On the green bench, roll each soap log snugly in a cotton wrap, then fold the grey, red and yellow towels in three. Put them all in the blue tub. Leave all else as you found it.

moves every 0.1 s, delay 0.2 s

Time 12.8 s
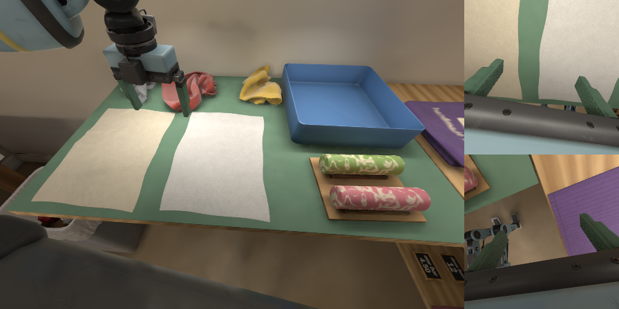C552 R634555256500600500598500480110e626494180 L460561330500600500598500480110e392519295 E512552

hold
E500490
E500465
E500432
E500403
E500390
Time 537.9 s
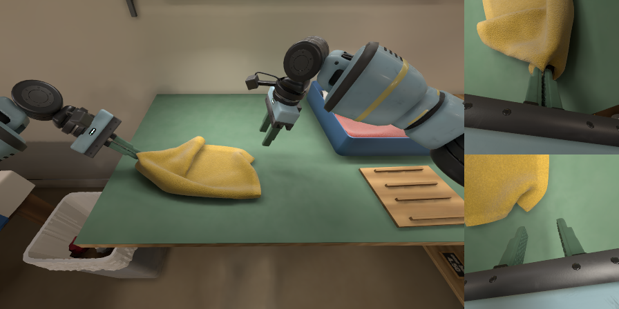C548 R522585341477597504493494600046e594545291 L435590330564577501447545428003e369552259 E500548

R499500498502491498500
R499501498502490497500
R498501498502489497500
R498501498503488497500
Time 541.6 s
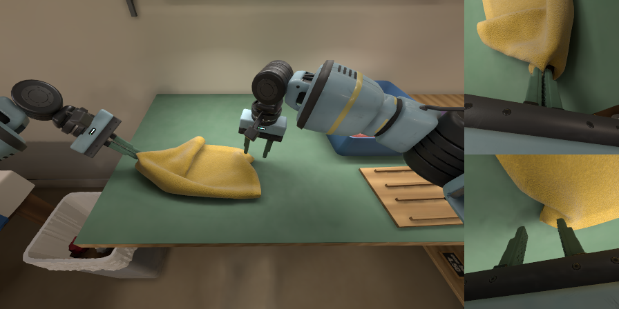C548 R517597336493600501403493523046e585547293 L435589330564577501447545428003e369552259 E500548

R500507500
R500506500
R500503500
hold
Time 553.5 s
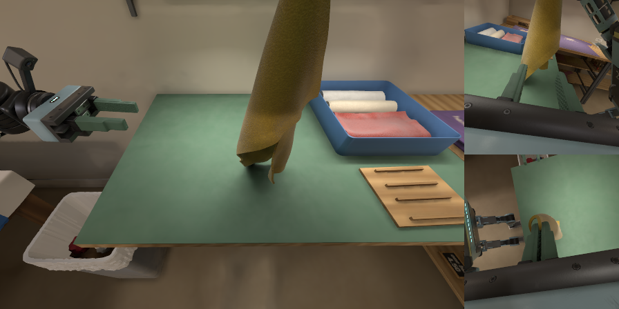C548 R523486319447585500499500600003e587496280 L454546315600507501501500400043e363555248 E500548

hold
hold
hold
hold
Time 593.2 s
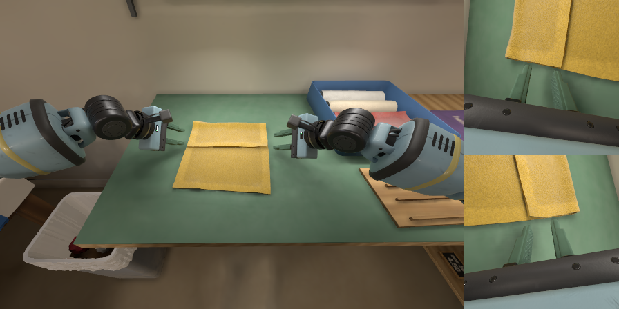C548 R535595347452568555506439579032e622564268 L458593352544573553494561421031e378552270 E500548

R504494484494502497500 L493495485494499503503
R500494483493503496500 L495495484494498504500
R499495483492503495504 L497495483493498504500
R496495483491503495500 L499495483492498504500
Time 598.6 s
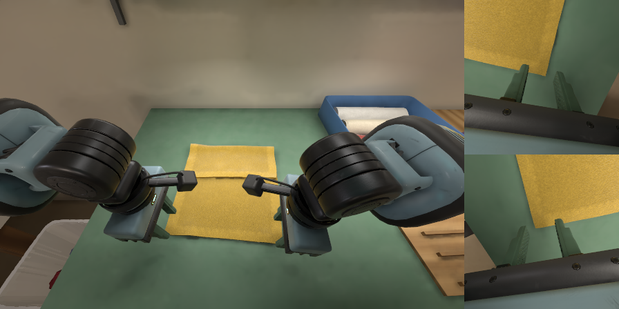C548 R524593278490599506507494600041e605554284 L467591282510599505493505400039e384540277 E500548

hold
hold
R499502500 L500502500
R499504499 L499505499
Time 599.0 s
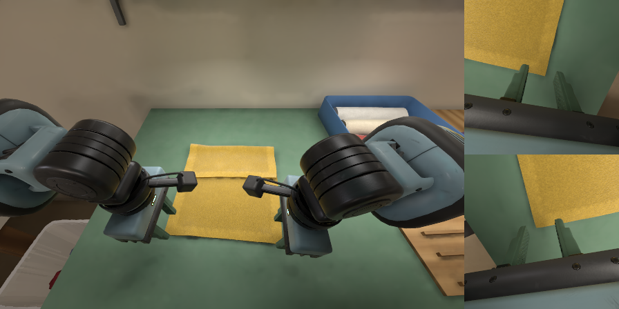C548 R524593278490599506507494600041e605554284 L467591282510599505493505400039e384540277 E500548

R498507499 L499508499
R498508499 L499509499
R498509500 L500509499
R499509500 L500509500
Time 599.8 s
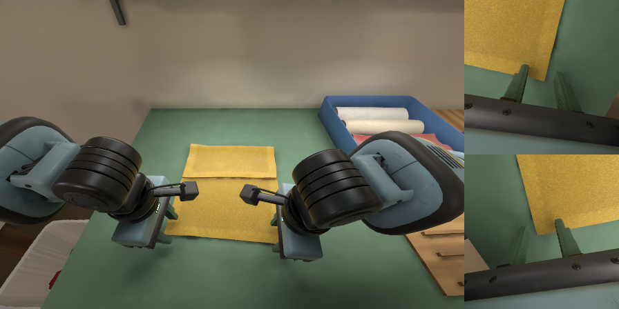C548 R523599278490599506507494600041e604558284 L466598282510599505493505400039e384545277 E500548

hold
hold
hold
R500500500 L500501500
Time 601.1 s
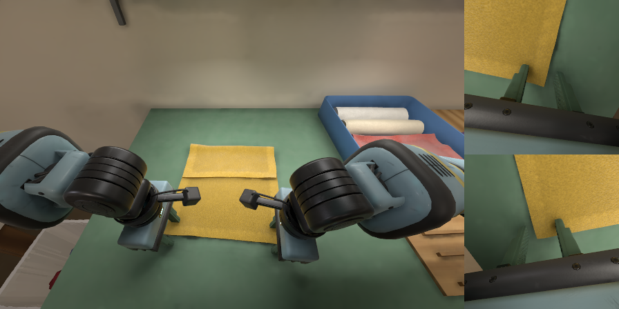C548 R523602278490599506507494600041e605560283 L467602282510599505493505400039e384547277 E500548

R500502500 L500502500
R500503500 L500502500
R500502501499500500495 L500502501499500500497
R500502502
R500502502500500500496 L500502501500500500496
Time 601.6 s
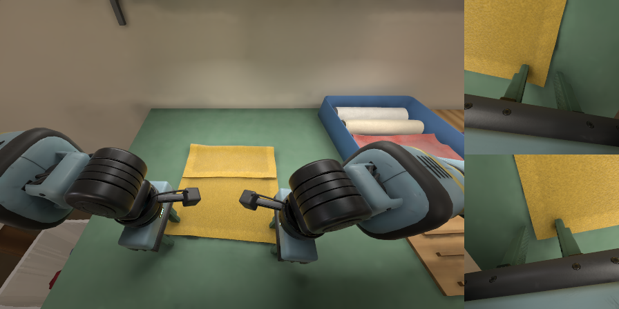C548 R523603278490599506507494600041e605561283 L467602282510599505493506400039e384547277 E500548

R500502502 L500502502
R500502502500500500496 L500502502499500500496
R500502503 L501502503
R500502502499500500496 L500502502499501500496
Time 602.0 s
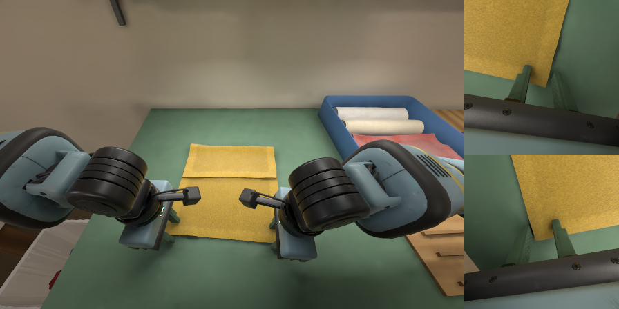C548 R523603279490599507507494600028e605560283 L467602283511599506493506400028e384547277 E500548

R500502503 L500502503
R500502502499500500496 L500502502500500500496
R500502503 L501502503
R500502503500500500496 L500502503500500500496
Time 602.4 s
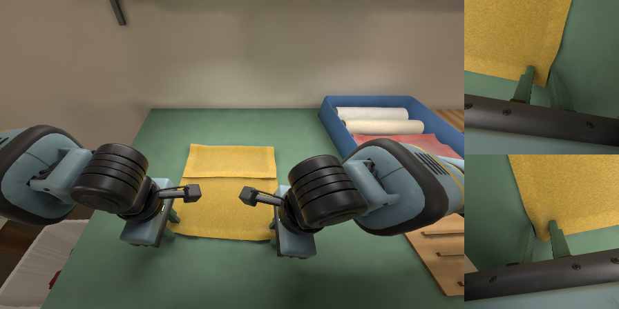C548 R523603280490599506507494600020e605560283 L467602284511599505492505400021e384547277 E500548

L500502504
R500502503499500500492 L500502505500500499496
R500502506499500500492 L501502506
R500502504500500500495 L500502506500499500496
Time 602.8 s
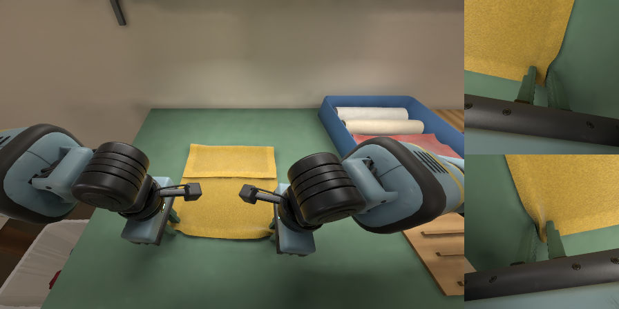C548 R523603281490599507507494600009e605560283 L467602285511599505492506400015e384547277 E500548

hold
R501502502500500500500 L500502502500500500497
hold
L500502500500500500497
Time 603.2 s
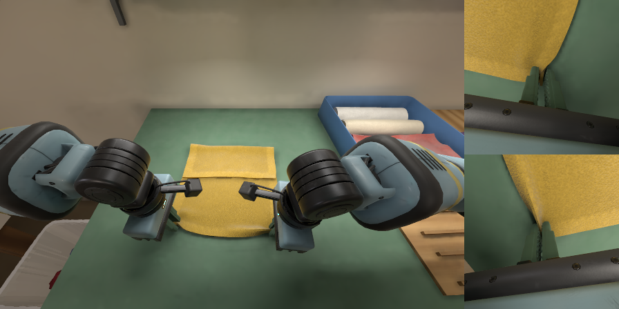C548 R523602282490599506507495600004e605560283 L467601286511599505493506400006e384547277 E500548

hold
hold
R501501502 L500501500
R501499502 L500499500
R500497502 L500498500499500500505
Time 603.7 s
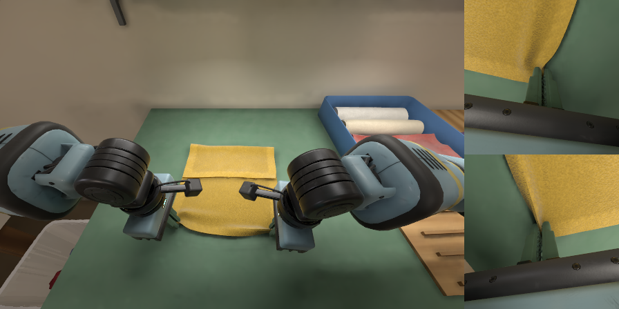C548 R523602282490599506507495600004e605560283 L467601287511599505493506400003e384547277 E500548

R500495501 L500496500
R500494501 L500494501
R500493502499500500500 L500493502499500501500
R500492504498500500500 L500492503498500501500
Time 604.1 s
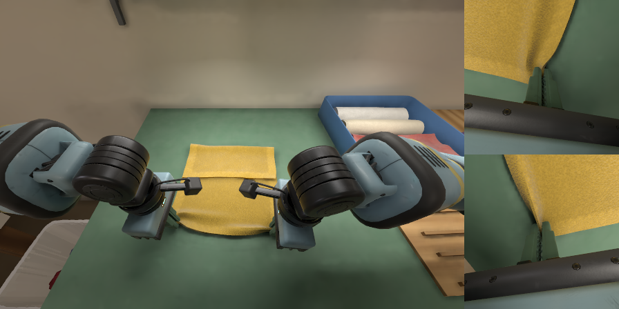C548 R523601282490599506507495600004e605559283 L467600286511599504493505400003e384546277 E500548

R500491504498500500500 L500491503498500500500
R501491505498500500500 L500491504498500500500
R501490506498500500500 L500490505497500500500
R501488507498501501500 L501489506497500500500
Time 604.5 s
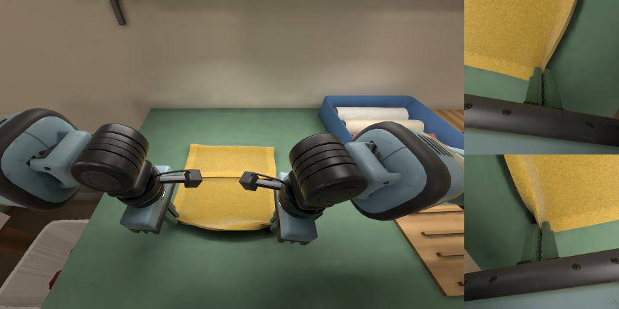C548 R523597283490599503507497600004e605557284 L467596288511599502493503400003e385544278 E500548

R500488507497501501500 L501488507497500501500
R501487508497500500500 L500487509497500501500
R501486510497500500500 L500487510497500500500
R501486511497500500500 L501486511497500500500
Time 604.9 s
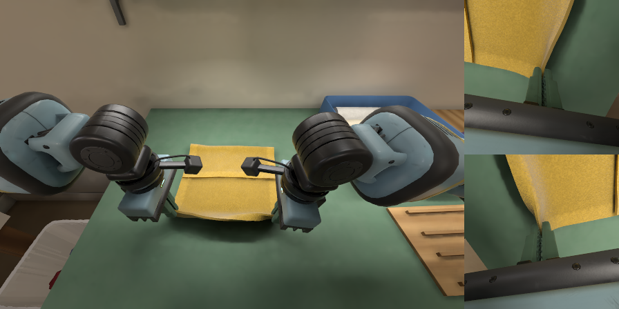C548 R524592287489599500508501600004e605554284 L467591290510599497493498400003e386542279 E500548

R501486512496500500500 L501486512497500500500
R501486513496500500500 L501487513496500501500
R501487514496500501500 L501488514496500501500
R501488515496500501500 L501489515497500500500
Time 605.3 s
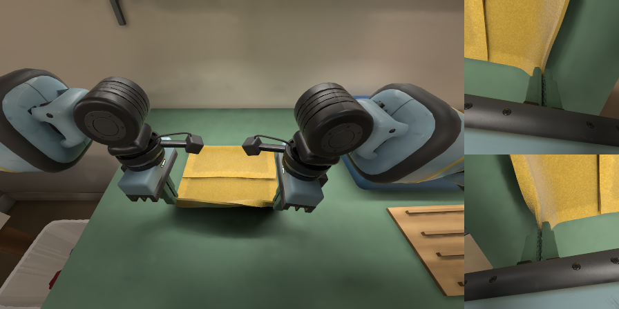C548 R524586292489599495507506600004e604551285 L467585295510599493493494400003e389539281 E500548

R501489515497500500500 L501490516497500500500e506493504
R501489516497500500500e497485503 L500490516497500501500
R502489516497500500500e499480502 L500490516497500501500
R502491517497501500500e498486502 L501491517497500500500
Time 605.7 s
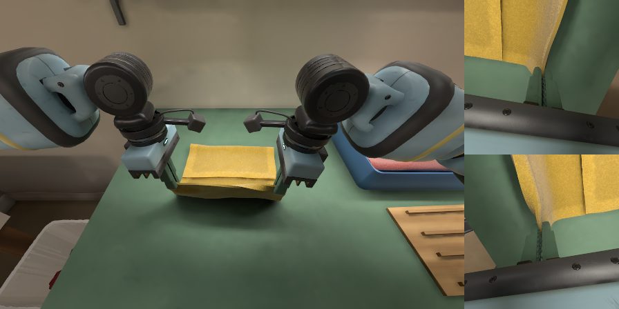C548 R524581298489599490507511599004e603547287 L468580302509599487493488401003e392536283 E500548

R501492518497501501500e494493503 L501492518497500500500
R501493518497500501500 L501494518497500500500
R501494518497500500500 L501496518497500500500
R501498518496500500500e494492503 L501498518497500501500
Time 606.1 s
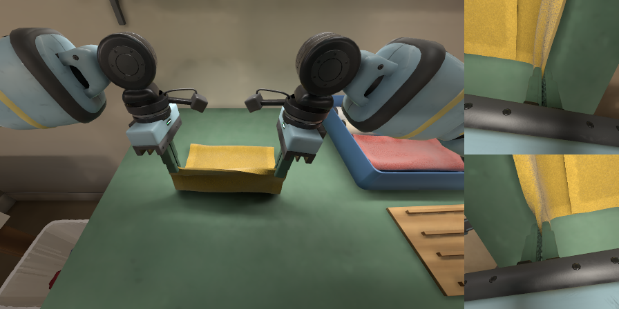C548 R525577306488598485508516598004e601543288 L468576310509598483493483402003e396535285 E500548

R502500519496500500500e496488502 L501500519497500501500
R502501519497500500500e494493503 L501502518497500500500
R501503518497500501500e493499503 L501504518497500500500
R501505518497500501500 L501506518497500501500
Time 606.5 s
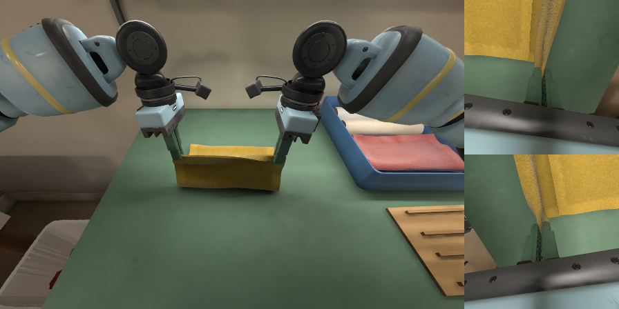C548 R526576314488597480507521598004e598540289 L469575318509597478493478403003e401535288 E500548

R502507518497500500500 L501507517497500501500
R502509518497500500500 L501509517497500500500
R502508517497500500500 L501509517498499500500
R501509517497500500500 L501509516498499501500
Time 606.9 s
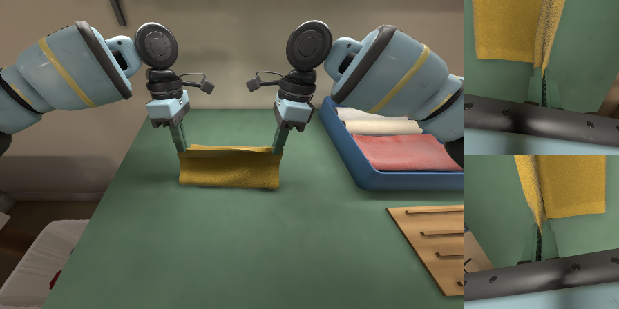C548 R526579322488596476507525596004e594541291 L469578325508596473493473404003e408537291 E500548

R501510517497500500500 L502510516497500501500
R502511516498500500500 L501511515
R502511515498500500500 L501512514498500500500
R501512513 L501512513
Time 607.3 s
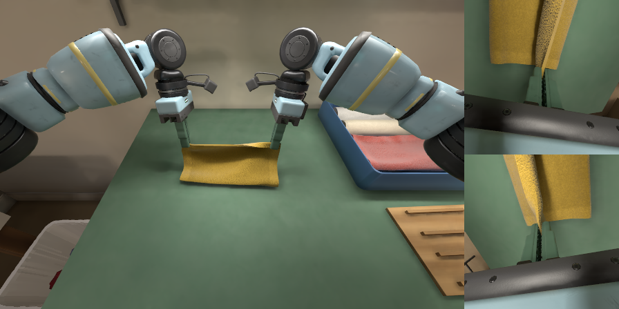C548 R527583330487595471507530595004e588543293 L470582333508595469493469405003e415539293 E500548

R500512512499500500500 L501513512499500500500
R501512511499501500500 L501513510
R501511509499501500500 L501512508499500500500
R501511508499500500500 L500511508
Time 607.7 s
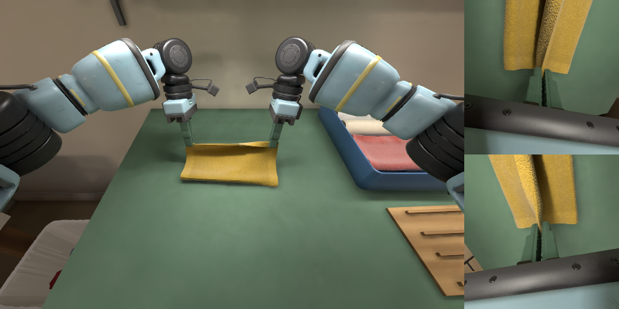C548 R527588335487594469507532595004e584545294 L470588338508594467493467406003e421542295 E500548

R501511507499500500500 L500510507499500501500
R501510506499500500500 L500509505
R501508505499500500500 L501509504499500500500
R500507504499500500500 L500508504
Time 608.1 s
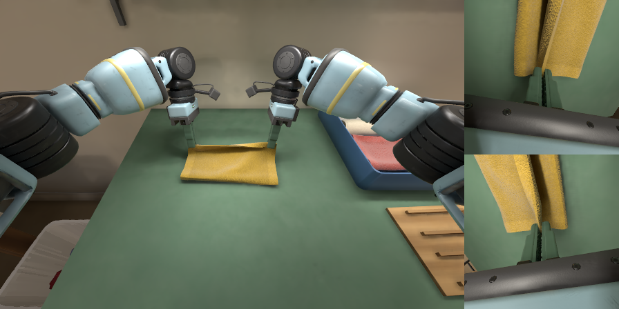C548 R528593339487594468507533594004e581547295 L470592341508594466494466406003e425544295 E500548

R500506503 L500506503
R500504502 L500503502
hold
hold
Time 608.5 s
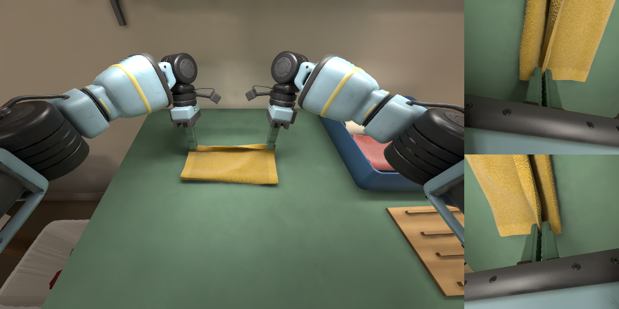C548 R528596341487594467507534594004e579548295 L471595343508593465493466406003e427545296 E500548

hold
R500499501499500500510 L500500501499500500510
R500498502499500500514 L500499502499500500515
R500497503 L500498503
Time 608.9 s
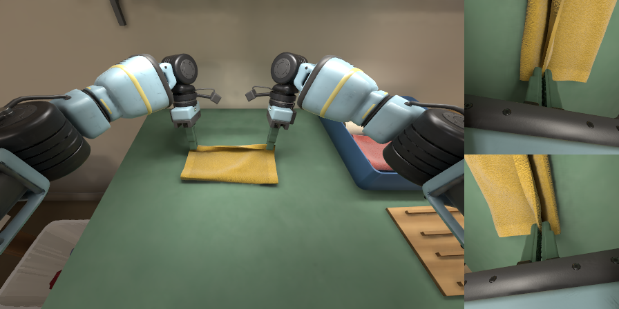C548 R528596341487594467507534594004e578548295 L470595343508593465494465406013e428545296 E500548

R501497504500500500522 L500497505501500500508
R501497505 L501496506
R500496506500500500524 L501496506
R499496506501500500500 L501497506501501501500
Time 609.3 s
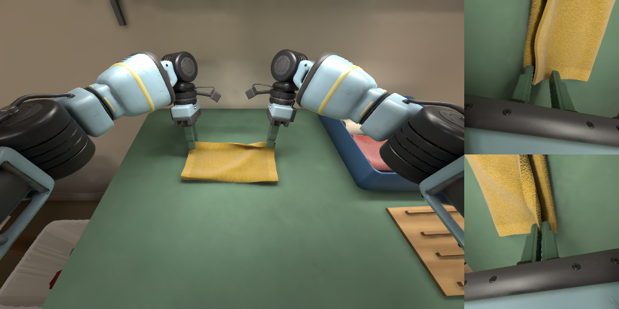C548 R528595343487594467507534594018e576547295 L471594345508593465493466406026e431544296 E500548

R500497506503499499503 L502498505503501501505
R500498506504499498500 L502498505504501501500
R499497506505500497500 L502497506505500502500
R499496506505500498500 L502496506506500502500
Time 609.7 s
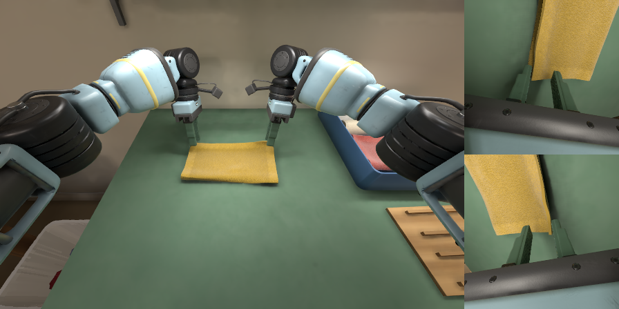C548 R528593345489595470507531595031e574545296 L471593348506595468493469405031e433543296 E500548

R499496505506499498505 L503495504506501501505
R499495503506499498500e507493499 L502495503506500500500e489492499
R498494501506500499500 L503495501506500499500
R498495500506501500500 L502495500506500499500
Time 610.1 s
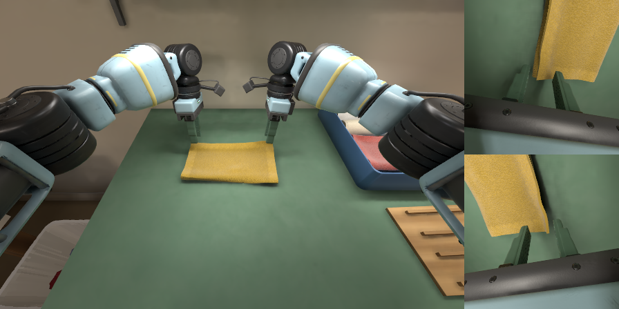C548 R527591347492597478507522597036e576543296 L472591349505597477493477403036e430541296 E500548

R498495500506500500504 L502495499506500499504
R498496499505500500500 L502495499505500499500
R498496499504500500500 L502496499503500499500
L501498499
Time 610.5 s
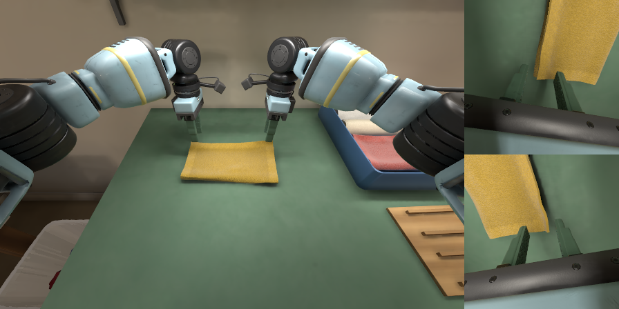C548 R526589347492599487508514599040e580541295 L473589349506599485493486401040e424539295 E500548

L500500499501500500500
L500500500
hold
R500501500500500500503 L500500500499500500503
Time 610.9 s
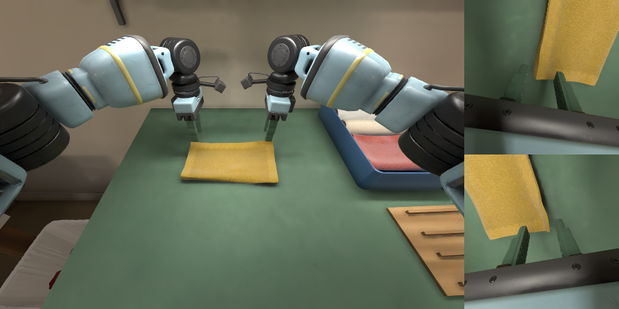C548 R526588347492599489507512599040e581541295 L473588349506599487493488401040e423538295 E500548

R500503500 L500502500
R499505500 L501505500
R499507499499500500500 L501508500
R499508499499500500504 L501509499499500500504
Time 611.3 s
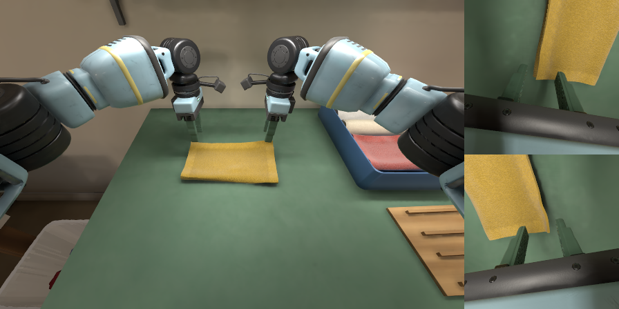C548 R526590347492599489507512599043e581542295 L474589349506599486493487401043e424539295 E500548

R499509499499500500500 L501509499
R499509499 L501509499
R500510499 L500510500
R500510499 L499510500
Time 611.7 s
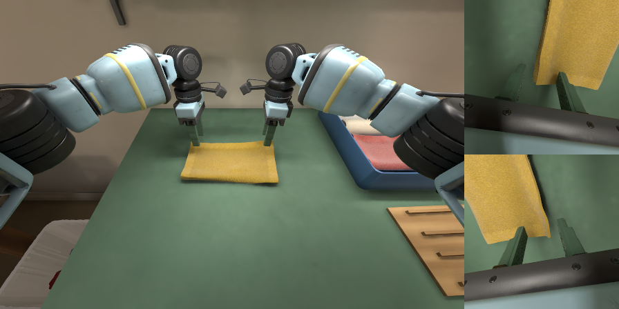C548 R525593346492599487507513599047e580544295 L474593348506599485493486401047e424541295 E500548

R500510500 L500510499
R500509500 L500508499
R500507499 L500507500
R500505499 L500506500
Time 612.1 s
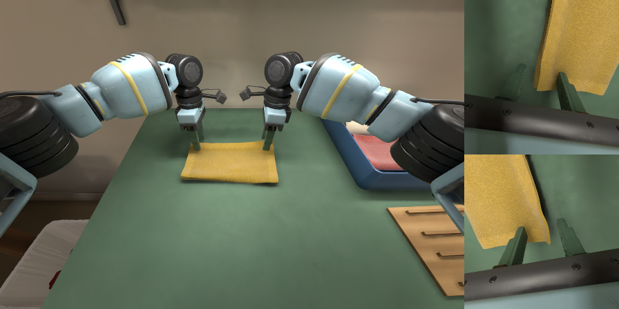C548 R525598346492599487507513599047e580546295 L474597348506599485493486401047e424543295 E500548

R500503500
hold
hold
hold
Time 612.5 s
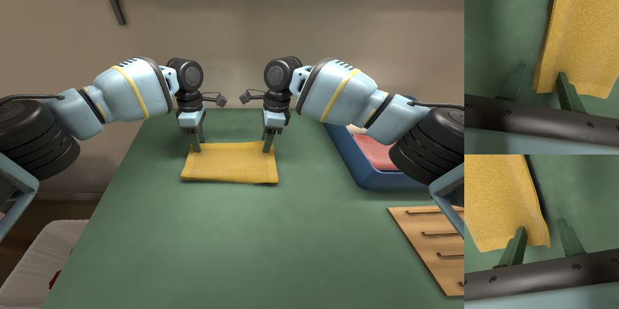C548 R525599346492599487507513599047e580547295 L474599348506599485493486401047e424544295 E500548

R500501499 L500501500
R500502499 L500502499
R500502500 L500503499
R500502500
R500502500 L500502500
R500502500 L501503499
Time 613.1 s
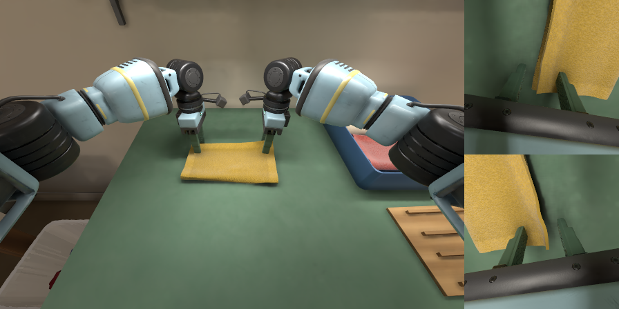C548 R525600346492599487507513599047e581548295 L474599348506599485493486401047e424545295 E500548

R500503500
L500502500
R500503499 L500502500
hold
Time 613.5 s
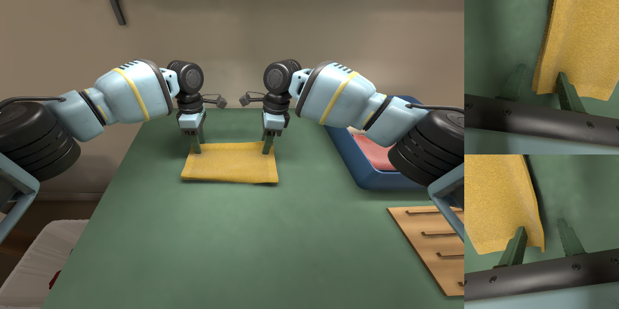C548 R525601346492599487507513599047e581548295 L474600348506599485493486401047e424545295 E500548

R500503500
R500503500499500500497 L500502499500500500497
R499503499
R499503498500500500496 L500502498500500500496
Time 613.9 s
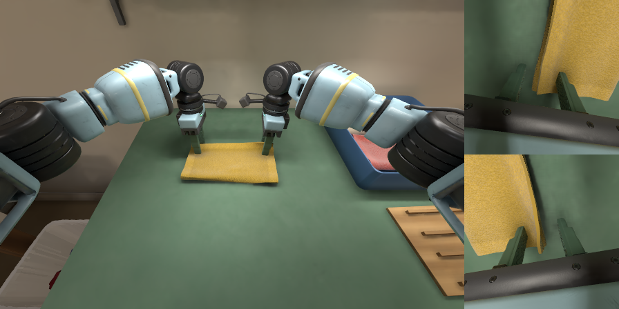C548 R525602346492599487507514599044e580549295 L474600348506599485493486401044e424545295 E500548

R500502498 L500502498
R500502498500500500496 L500502498500500500496
R500502497 L500502497
R500502498500500500496 L500502498500500500496
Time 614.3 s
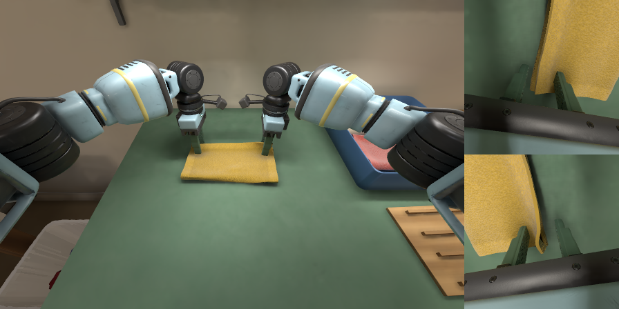C548 R525602345492599487507514599036e581549295 L474600347506599485493485401036e423545295 E500548

R500502498 L500502498
R500503498501500500496 L500502498500500500496
R500503497 L500502497
R500502498500500500496 L500502498500500500496
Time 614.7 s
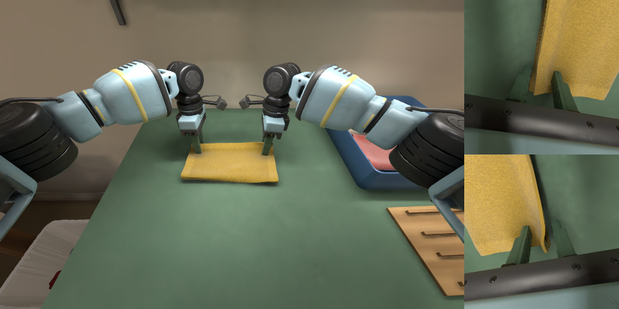C548 R525602344492599487507514599028e582549294 L474600346506599485492485401028e422545295 E500548

R500502497 L499502498
R500502498500500500496 L499502498500500500496
R500503497 L500502497
R500503498500500500496 L500503497500499500496
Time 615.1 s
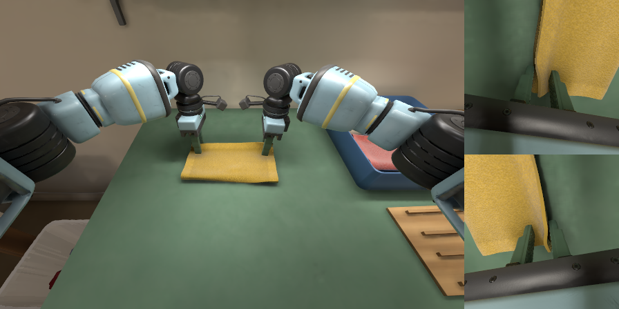C548 R525602343492599487507514599020e583549294 L474600345506599485492486401021e421545295 E500548

R500502497 L499502497
R500502497500500500491 L499502497500500500496
R500503497500500500492 L500503496
R500503496499500500495 L500503497499500500496
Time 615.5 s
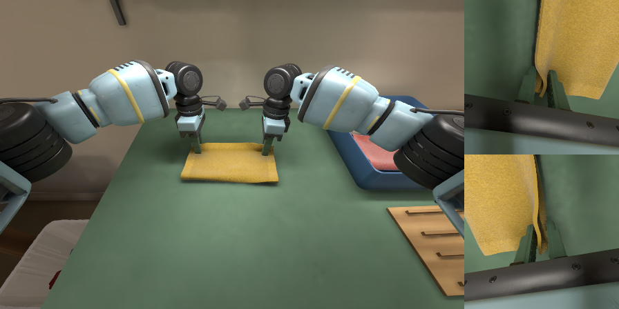C548 R525601342492599487507513599011e584549294 L474599344506599486493486401015e420545294 E500548

R500503496499500499495 L500502497
R501504497499500499500 L500502498500500500497
R501505498 L499502499500500500500
R502504498 L499503499499500500497
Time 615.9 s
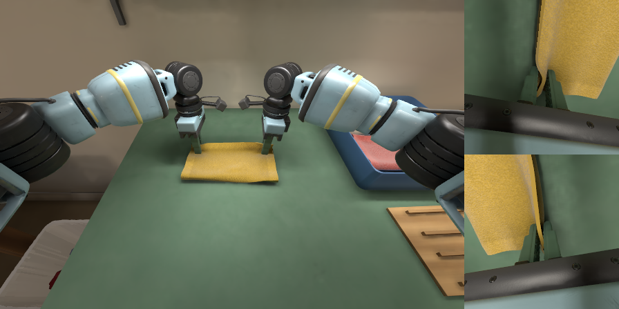C548 R525601342492599488507513599008e584549294 L474599344506599486493486401012e419545294 E500548

L500503499499500500497
L500503499500500500497
R501505498
hold
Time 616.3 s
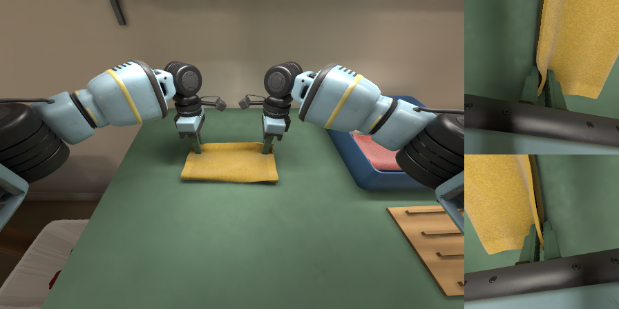C548 R525600342492599488507513599008e584549294 L474599344506599486493486401011e419545294 E500548

L499503500499500501500
L499502500
R501504498
R501503498 L500501499500500500497
